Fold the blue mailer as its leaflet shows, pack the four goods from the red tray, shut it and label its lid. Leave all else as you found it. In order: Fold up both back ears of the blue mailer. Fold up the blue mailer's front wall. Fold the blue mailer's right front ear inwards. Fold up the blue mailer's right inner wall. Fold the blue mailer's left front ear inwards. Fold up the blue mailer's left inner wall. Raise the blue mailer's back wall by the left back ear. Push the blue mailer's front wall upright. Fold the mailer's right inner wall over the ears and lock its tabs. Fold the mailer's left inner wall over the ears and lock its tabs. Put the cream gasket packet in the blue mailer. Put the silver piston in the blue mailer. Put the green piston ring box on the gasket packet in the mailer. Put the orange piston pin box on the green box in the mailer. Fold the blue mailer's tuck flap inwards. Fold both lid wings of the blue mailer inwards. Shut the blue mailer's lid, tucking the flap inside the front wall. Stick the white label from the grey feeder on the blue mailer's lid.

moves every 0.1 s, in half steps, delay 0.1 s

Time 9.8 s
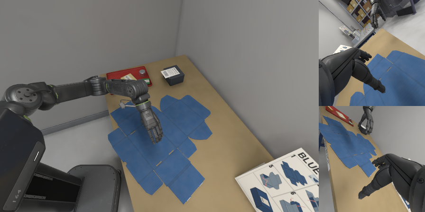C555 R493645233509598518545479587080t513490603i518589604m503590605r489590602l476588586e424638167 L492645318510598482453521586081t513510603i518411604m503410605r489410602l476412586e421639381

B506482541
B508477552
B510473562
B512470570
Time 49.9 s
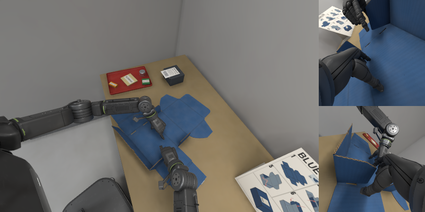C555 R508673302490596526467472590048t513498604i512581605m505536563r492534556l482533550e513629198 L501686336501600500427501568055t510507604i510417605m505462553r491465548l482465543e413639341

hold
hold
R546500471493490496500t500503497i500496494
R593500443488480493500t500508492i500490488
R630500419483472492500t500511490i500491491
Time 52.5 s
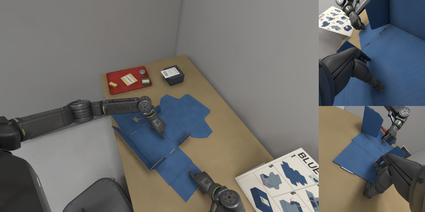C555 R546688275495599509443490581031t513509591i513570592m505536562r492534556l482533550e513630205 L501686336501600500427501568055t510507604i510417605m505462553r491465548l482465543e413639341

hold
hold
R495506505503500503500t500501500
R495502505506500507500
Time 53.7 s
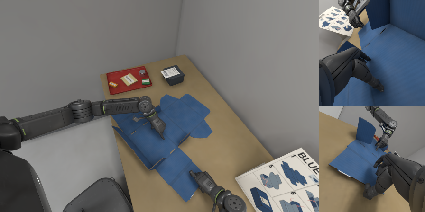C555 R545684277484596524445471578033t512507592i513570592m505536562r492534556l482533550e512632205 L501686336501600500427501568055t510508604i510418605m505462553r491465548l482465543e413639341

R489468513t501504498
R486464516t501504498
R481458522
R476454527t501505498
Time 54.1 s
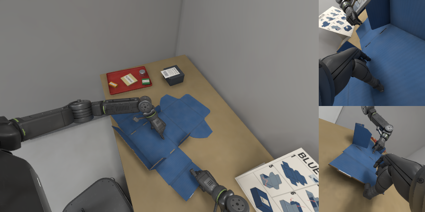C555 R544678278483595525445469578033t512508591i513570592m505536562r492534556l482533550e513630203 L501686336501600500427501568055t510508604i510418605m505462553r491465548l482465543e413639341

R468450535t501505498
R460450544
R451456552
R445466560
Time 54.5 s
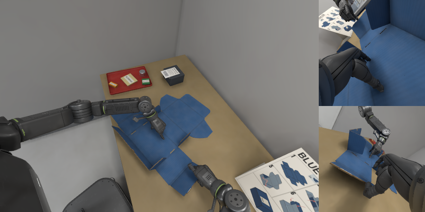C555 R540669282483595525445470578030t512511590i513570592m505536562r492534556l482533550e514627201 L501686336501600500427501568055t510508604i510418605m505462553r491465548l482465543e413639341

R442478565
R440490565t501499500
R440502563t500497500e502504522
R442512563t500496501e498510525
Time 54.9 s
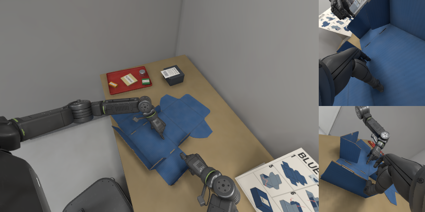C555 R531664292483595525445470578026t513514589i513570592m505536562r492534556l482533550e514626202 L501686336501600500427501568055t510507604i510417605m505462553r491465548l482465543e413638341

R443524560t500495501e497512530
R450528554t500494501e495518528
R477514524t500493501
R506496492t500493500 Li503509502r500499499
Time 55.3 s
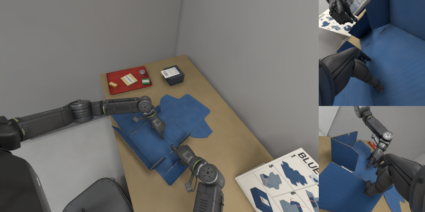C555 R522667301482595525445469578030t513511591i513570592m505536562r492534556l482533550e514628207 L501686336501600500427501568055t510507604i510417605m505462553r491465548l482465543e413638341

R520486480500500500500
hold
R505496495t500499499
Rt500500499
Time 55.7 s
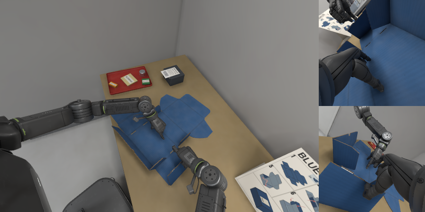C555 R524666299482595525445469578034t513507591i513570592m505536562r492534556l482533550e514627206 L501686336501600500427501568055t511507604i510418605m505462553r491464547l482465543e413639341

hold
Rt500501499
R506504492495496495500t500502500i500495500
R521512476484490486500
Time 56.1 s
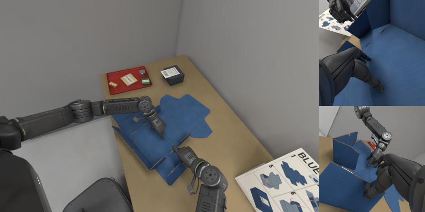C555 R524666298482595525445469578033t513507591i513570592m505536562r492534556l482533550e514627206 L501686336501600500427501568055t511507604i510418605m505462553r491464547l482465543e413639341

R534518462474484478500i500495500
R539522453466482474500i501495500
R538524455469482475500i501495500e507472513
R531526461477486483500i501495500e506476509
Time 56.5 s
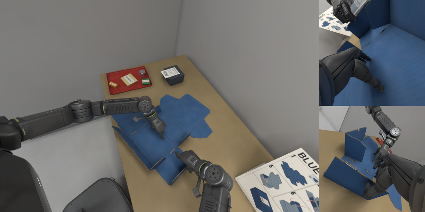C555 R530669292492599511436487576028t513509591i514563592m505536562r492534556l482533550e515625207 L501686336501600500427501568055t511507604i510418605m505462553r491464547l482465543e413639341

R524528473490490492500i500495500e503484505
R516528483501496502500i500495500e501498502
R510526489506498507500i500495500
R505520495506500507500i501495500
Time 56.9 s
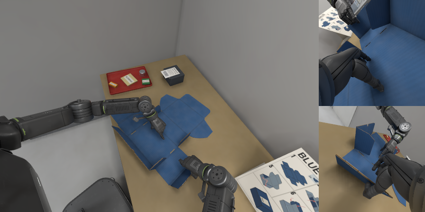C555 R534673287496600505432493573025t513509591i514557592m505536562r492534556l482533550e516622208 L501686336501600500427501568055t511507604i510418605m505462553r491464547l482465543e413639341

R503514497505500505500i501495500
Ri501495500
Ri500495500
Ri500495500
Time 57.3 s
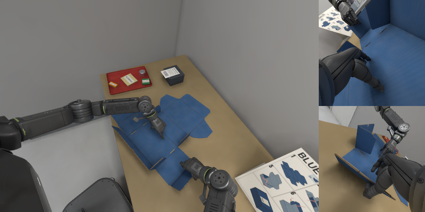C555 R534675286493599508432489573022t513509591i515551592m505536562r492534556l482533550e515623207 L501686336501600500427501568055t511507604i510418605m505462553r491464547l482465543e413639341

Ri500495500
Ri501495500
Ri501495500
Rt500503500i500498499
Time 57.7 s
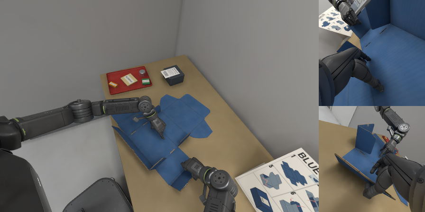C555 R534675286493599508432489573019t513509591i516546592m505536562r492534556l482533550e515623207 L501686336501600500427501568055t511507604i510418605m505462553r491464547l482465543e413639341

R499496502t500510498i501494495m500500498r500500498l500500498
R499490502t501516497i502489492m500500497
R497480505498500499500t502518495i503487490r500500497
R495470505495500497500t502513497i502491494m500500497l501500498
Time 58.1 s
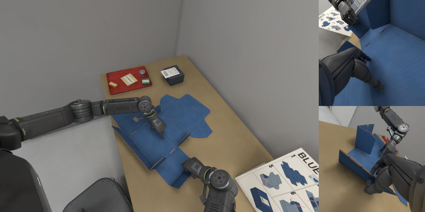C555 R534674286493599508432489573004t513520590i517537587m506536560r492534554l482533548e515623207 L501686336501600500427501568055t511507604i510418605m505462553r491464547l482465543e413639341

R490462511495500495500t502515495i502490495m500500497r500500498
R487454514492500494500t502515494i502489494r500500498l501501498
R481446522489500490500t502515493i503488492m500500497r500500498l500500498e511456512
R475438529486500487500t502515491i503487489r500500498e511448518
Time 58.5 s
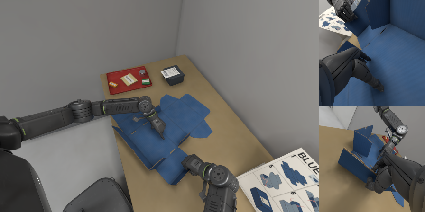C555 R533668288496600505432494573000t513525591i517536589m506536557r492534552l483533546e516621207 L501686336501600500427501568055t511507604i510418605m505462553r491464547l482465543e413639341

R466436538484500486500i503487488m500500497r500500498l500500498e511438528
R458440546483500484500e508442537
R453446551481500482500e505446550
R449454557481500482500m500501499r500500498l500501499e501442560
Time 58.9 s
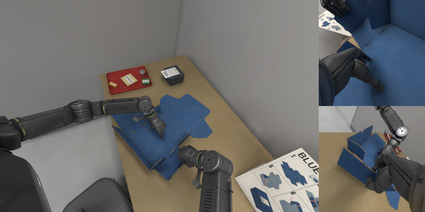C555 R528658293504600495432506573000t513525592i517536589m506536554r492534550l482533544e518612211 L501686336501600500427501568055t511507604i510418605m505462553r491464547l482465543e413639341

R445462560478500481500e497440569
R442472563478500479500e490432579
R450480554481500482500m500501499r499500498l500501499e488442571
R468490535489500488500
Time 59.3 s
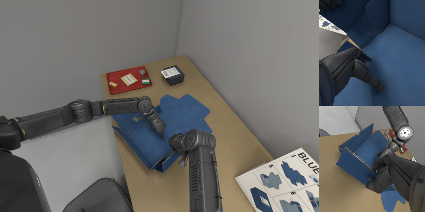C555 R519652302516597483433523571000t513525592i517536589m506537553r492535550l482534544e518602221 L501686336501600500427501568055t510507604i510418605m505462553r491464547l482465543e413638341

R495500505499500498500
R525512475511500510500
R544522454519502516500r500501498
R555528442522502521500
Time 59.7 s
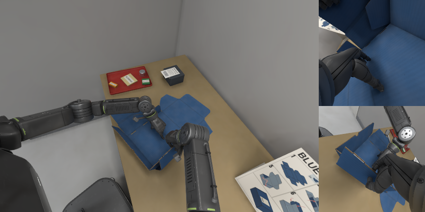C555 R519652303517597483433524570000t513525592i517536589m506538553r491535550l482535543e517598225 L501686336501600500427501568055t511507604i510417605m505462553r491464547l482465543e413639341

R547526451519502518500
R531518469 Lt502488503
R513508486505500505500 Li502508502
hold
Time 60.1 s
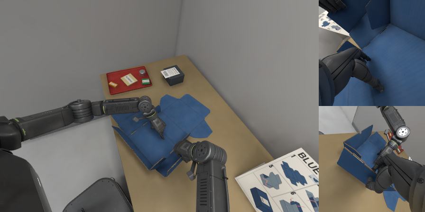C555 R526656295508599492432511573000t513525592i517536589m506538553r491536548l482535543e518604215 L501686336501600500427501568055t510507604i510417605m505462553r491464547l482465543e413639341

Li502509502
Lt502487503i502510502
Rt502512494i503490491r500500499 Lt502483503i502516502
Rt501504498i501496497 Lt502472503i503526501m500500501r500500501
Rt500499500i500501500r500499500 Lt503464501i504534499
Rr500500501
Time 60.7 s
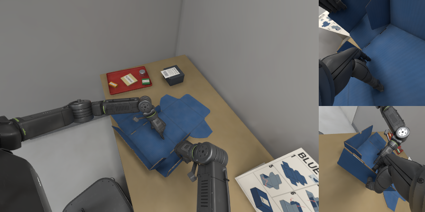C555 R526656295507599492432511573000t513525592i517537589m506538553r491537548l482535543e518604214 L501686336501600500427501568052t510505605i510419606m505462553r491464547l482465543e413639341

Rt500498499i500502500r500500501 Lt503468500i504531498m500500499r500500499
Rt500497499i499502501r500501500 Lt503472498i503526497
Rt500495499i499507502m500500502r500499500l500499501
Rt500490499i498517502m500499505r500500502l500498502 Lt503478498i503519497
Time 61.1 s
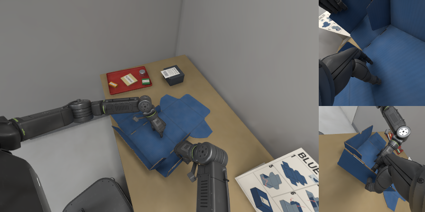C555 R526655295507599492432511573004t513522592i517539590m506538553r491537549l482535543e518604214 L501685336501600500427500568031t510492607i511434607m505462553r491464547l482465543e413638341

Rt499488500i497522501m500499506r500497504l500499504 Lt503480498i503516498
Rt499487504i497521501r500499503l500499503 Lt503483498i503513498
Rt500487509i498521504m500500505 Lt503485498i502511498
Rt500486512i498520511r500500502l500500501 Lt503487499i502509498
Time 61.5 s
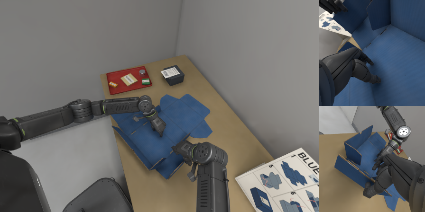C555 R526656295507599492432511573029t512508593i514562592m506537558r491535552l482533546e518604214 L501685336501600500427500568027t511489606i512437607m505463553r492464547l482465543e413638341

Rt502484508i499520513l500500501 Lt503489499i502506498
Rt501489504i500514509m499500502 Lt503492499i502503498l500499500
Rt500494501r500500502l501500501 Lt502495499i501500499
Rt499498500l501500501 Lt502499500i500494500
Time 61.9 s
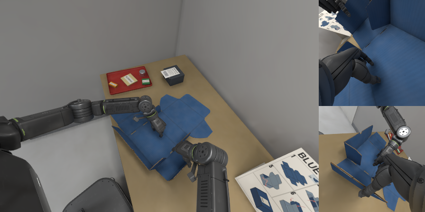C555 R526656295507599492432511573058t514491603i512586605m505537562r491534554l481533547e518604214 L501685336500600502427499568026t510489606i513440605m505463553r491464547l482465543e413638341

Rl501500501 Lt502502500i500491501
Rr500499501l500500501 Lt502504500i499489501
Rl500500502 Lt502507500i499487501m500500501r500500501l500501501
Lt502508500i499485501m500500502l501501501
R501498502 Lt502509501m500500503r500501503l501501502
R502486501501500502500t500501500 Lt502510500i499484500m500501504r500501503l501501502
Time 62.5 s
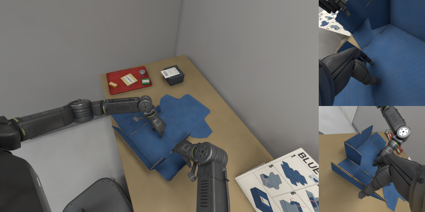C555 R526655295507599492432511573058t513490603i513584605m505537563r492534556l482533550e518604214 L501685336500600501427499568026t510490605i513439604m505463554r492464548l482465544e413638341

R502468501t500502501 L494528502t502511500i499484500m500501504r500501503l500501503
R502454501t500503501e501478496 L494518502r500501503
R499448504502500501500e499472498 L493498504i500491500m500500502e496506499
R494448518502502501500 L493454504l501500501e490486517
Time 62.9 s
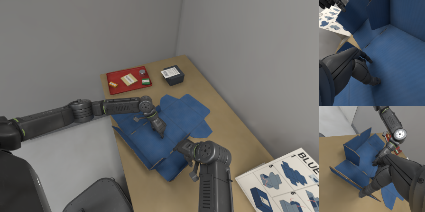C555 R526650295507600493432510573056t513492604i513584605m505537563r492534556l482533550e518603214 L501685336499600501427499569032t510491605i512430605m505464558r492466552l482467547e414638341

R485454537503502503500 L494402502i500493500m500500501r500500501e491456535
R466462575505506505500 L496352499t501503498i500495499m500500504r500501502l500501503e495416551
R451474612508510506500 L486340495499498498500i500497500r500501502l500501502e487398555
R441486637510512508500 L444384492496490493500r500500502e434434565
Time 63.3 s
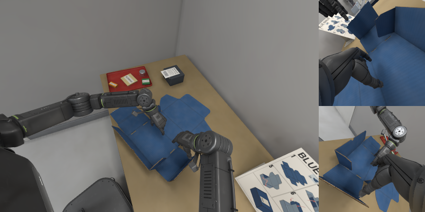C555 R524643303504600495433507574055t513493604i513584605m505537563r492533556l482533550e518599217 L501670336500600501427499568046t513500604i512421604m505464561r492466554l482467548e412632346

R438504642510512508500 L395444484491478488500l500500501
R441550615 L350494479487470483500t500501500
R444600579505506503500 L328514472484464479500r500500501
R449638548e479568545 L322518468484464479500
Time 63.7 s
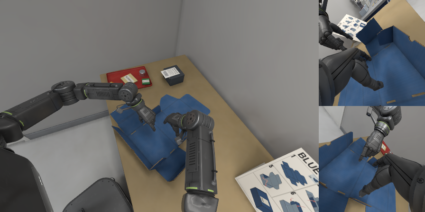C555 R514646324500600499437501578055t513493604i513584605m505537563r492533556l482533550e514600235 L485660334508600498419507559048t513502603i512420605m505464563r492466555l482467550e395626357

R455654534 L324520465484462479500
R465646526 L328524466484464479500
R474632519 L342526471485462481500
R484612508 L391536487488458487500
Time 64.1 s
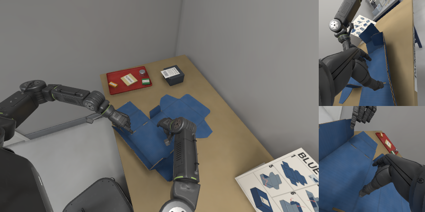C555 R508669331499600499438500579055t513493604i513584605m505537563r492533556l482533550e510611242 L457664330521597493411522539048t513502603i512420605m505464563r492466556l482467550e359628359

R492596502 L450546505494454493500
R497572497 L497556519498450499500
R501552498 L515556527498452501500
R499534498e488516509 L514540521500464500500
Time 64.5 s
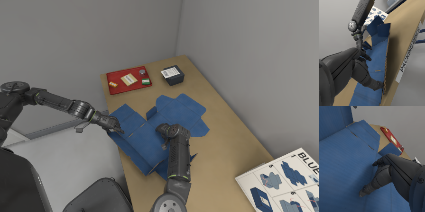C555 R506684332499600499438500579055t513493604i513584605m505537563r492533556l482533550e507621245 L448671331527596496405527514048t512502603i512420605m505464563r492466556l482467550e342627355

R499526496e490512509
R499526496e491510506 L503508503
hold
R501526498t501502501 L502504501500498500500
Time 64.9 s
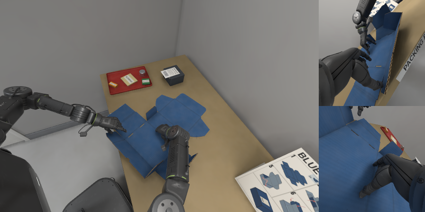C555 R506685332499600501438499579056t512491604i512584605m505537563r492533556l482533550e506622246 L449675333528596500404528502047t512501603i512420605m505464563r492466556l482467550e343631353

Rt501504501i501498501r500500499
Rt500509502i500493502m501500498r500500498l500500498 Lt502502500
Rt500513503i500489502m501500497r500500497
Rt500509502i500494501l501500498 L504492501
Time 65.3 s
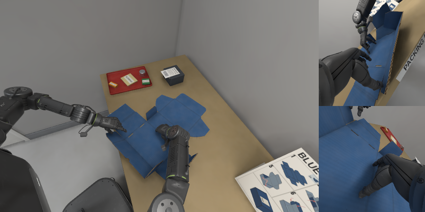C555 R506685332499600501438499579057t512491604i512584605m505537562r492533555l482533549e506622246 L449675333528596500404528501047t512501604i512420605m505464563r492466556l482467550e343632353

Rt500507502i500496501m500500497r500500497l501500498 L505476503
Ri500495501m500500497 L505456505t502502500
R501528496498500499500i500496501l500500498 L505444505t500501500
Rt500506502i500497501r500501499l500501499 L502436501t499499500
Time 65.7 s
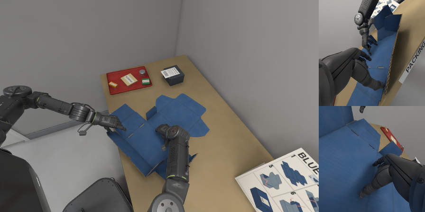C555 R506685332499600501438499579056t512492604i512584605m506537558r492533552l482533547e506622246 L449670333528596500404528501049t514503604i512420605m505464563r492466556l482467550e343631353

Rt500507502i500496501 L501430498t499499500
Ri501495501m500500499r500501499 L488434487
R501526498t501510503i501492502r500501499l500500499 L471444468
Rt501512502i501490502m500500498r500501498l500500498 L465462462
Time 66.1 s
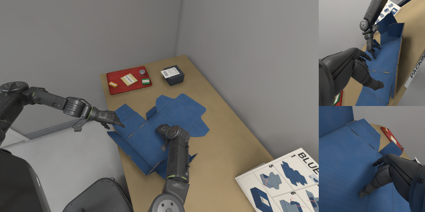C555 R506685332499600501438499579056t512492604i512584605m506537557r492534551l482534546e506622246 L448659332528596500404528501048t513502604i512420605m505464563r492466556l482467550e343626355

Rt501510502i501492502m500500498 L476480471
Ri500491502m500500498r500501498
Ri501492502m500500498r500501498l500501499
Rt500508502i500495501
